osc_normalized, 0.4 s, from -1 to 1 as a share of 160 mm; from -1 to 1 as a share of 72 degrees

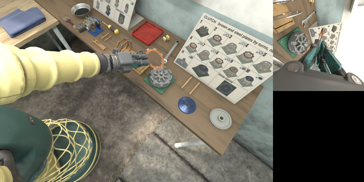R 793 -191 195, 88 -29 -38, 27 -38 89, 3. Base. Camera 507 -465 691, 27 33 -91, 74 -67 -2

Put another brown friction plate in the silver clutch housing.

[0.084, -0.223, -0.351, -0.170, -0.030, 0.054, 1.00, 0.000, 0.000, 0.000]
